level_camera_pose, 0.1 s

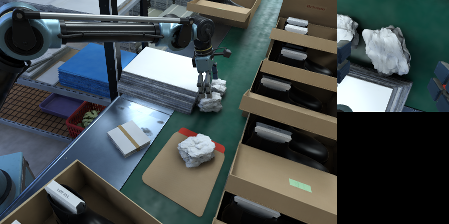R 187 644 823, 25 96 -8, -30 0 -95, 118. Camera 1512, 2 69 72, 100 -3 0
R547661456525596492470500405118

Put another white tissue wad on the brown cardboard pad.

R547661457525597492470500405118
